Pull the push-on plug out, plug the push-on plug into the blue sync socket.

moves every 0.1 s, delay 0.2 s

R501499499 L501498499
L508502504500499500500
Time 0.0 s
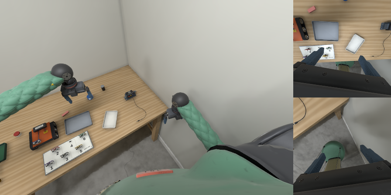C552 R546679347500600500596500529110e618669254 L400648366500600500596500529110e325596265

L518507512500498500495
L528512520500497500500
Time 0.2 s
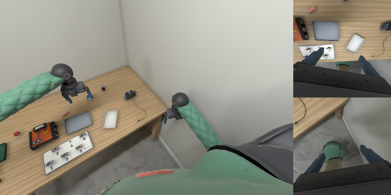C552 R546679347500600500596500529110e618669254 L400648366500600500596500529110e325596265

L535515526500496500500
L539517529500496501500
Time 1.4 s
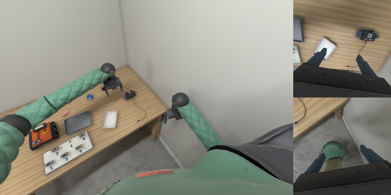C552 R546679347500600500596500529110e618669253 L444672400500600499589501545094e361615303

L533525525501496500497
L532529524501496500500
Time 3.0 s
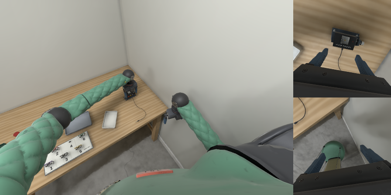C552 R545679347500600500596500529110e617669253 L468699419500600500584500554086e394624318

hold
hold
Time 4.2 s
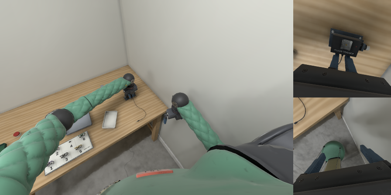C552 R545679347500600500596500529110e617669253 L467708419500600500583500555018e397627317

hold
hold
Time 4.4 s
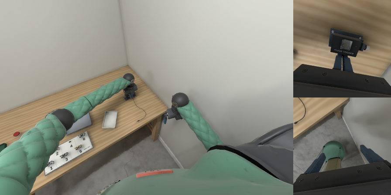C552 R545679347500600500596500529110e617669253 L467708420500600500583500555005e397627317

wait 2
L501498496
L503498494
L504498493
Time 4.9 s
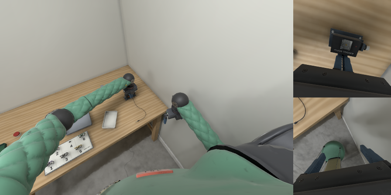C552 R545679347500600500596500529110e617669253 L467708420500600500583500555004e397627317

L505499494
L507499497
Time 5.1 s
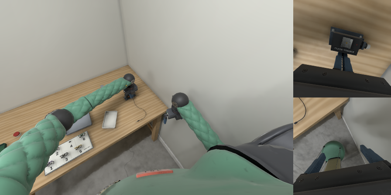C552 R545679347500600500596500529110e617669253 L468707418500600500583500555004e396627317

L508498501
L507498505
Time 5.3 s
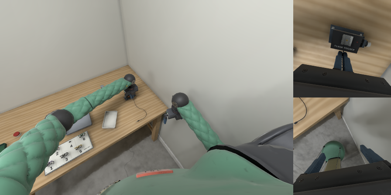C552 R545679347500600500596500529110e617669253 L470708417500600500583500555004e396627317

L505499507
L502498506
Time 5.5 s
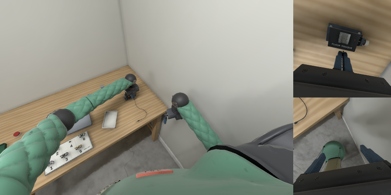C552 R545679347500600500596500529110e617669253 L471708418500600500583500555004e398627318

L498498504
hold
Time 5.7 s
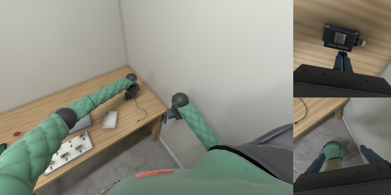C552 R545679347500600500596500529110e617669253 L472708420500600500583500555004e400627319

hold
hold
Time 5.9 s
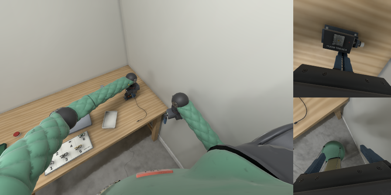C552 R545679347500600500596500529110e617669253 L472708421499600500583500555004e400626319

hold
hold
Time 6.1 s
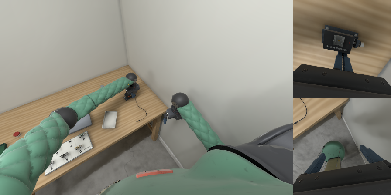C552 R545679347500600500596500529110e617669253 L472708421500600500583500555004e401626319

hold
L500498499
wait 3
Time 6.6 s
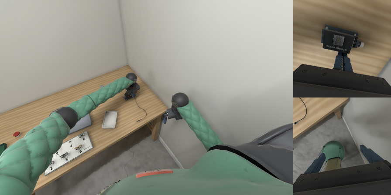C552 R545679347500600500596500529110e617669253 L472708421500600500583500555004e401626319

L499498499
L499498500
L498498500
L498498500
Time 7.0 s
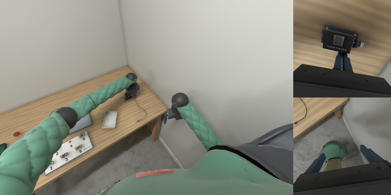C552 R545679347500600500596500529110e617669253 L472708421500600500583500555004e401626319

L498498500
L499498500
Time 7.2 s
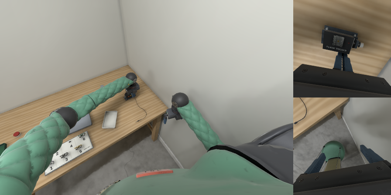C552 R545679347500600500596500529110e617669253 L472708421500600500583500555004e401626320

L498498501
L498498501
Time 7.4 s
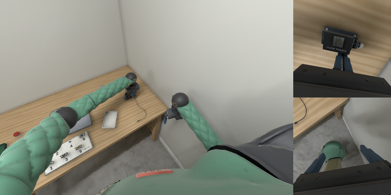C552 R545679347500600500596500529110e617669253 L472708422500600500583500555004e401626320

L498498500
hold
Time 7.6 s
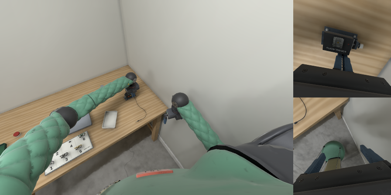C552 R545679347500600500596500529110e617669253 L471708422500600500583500555004e401626320

hold
L497498502
L497499503
L497499504
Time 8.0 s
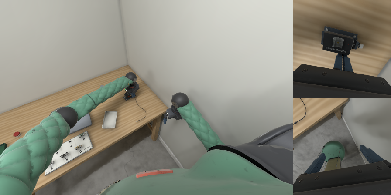C552 R545679347500600500596500529110e617669253 L471708422500600500583500555004e401626320

hold
hold
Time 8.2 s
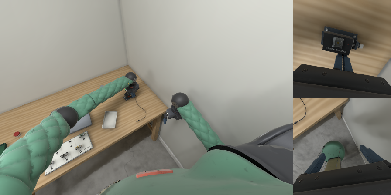C552 R545679347500600500596500529110e617669254 L471708423500600499583501555004e401626321

L498499501e506503500
L500499499
